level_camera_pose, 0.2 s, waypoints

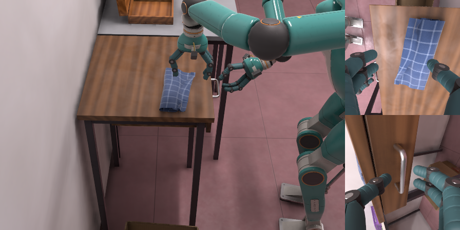R 210 987 1250, -87 44 -21, 43 90 9, 34, tips 0 -26 145, 12 25 146, -12 25 146. L 73 823 1086, 0 100 0, -100 0 3, 77, tips 0 48 145, 12 -47 146, -12 -46 146. Base. Camera 1693, 1 68 73, 100 -2 0
R553747562413544479543590509034t500500500i500500500m500500500 L518706522500600500400500503077t500500500i500500500m500500500 B500500500

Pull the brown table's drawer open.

R548749561413544479543590509028t500504500i500497500m500497500 L518705522500600500400500503078
